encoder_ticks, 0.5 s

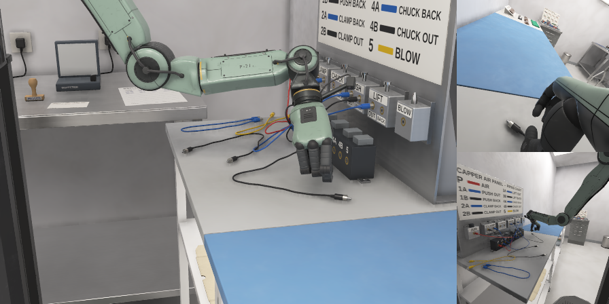R joints 15 24 73 -38 -90 99, 622 -281 47, 21 -8 -97, -37 -93 0, 10, tips 22 36 129, 23 77 131, 8 52 89, -13 48 80. Torso joints 764. Base. Camera 219 -1326 477, 17 93 -32, 98 -18 -1
2219,2318,2884,1612,1028,3173,10,22,36,129,23,77,131,8,52,89,-13,48,80,764,0,0,2048

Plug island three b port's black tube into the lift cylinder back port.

2222,2371,2728,1616,1103,3254,10,23,35,129,23,77,131,8,52,90,-13,48,80,764,0,0,2048
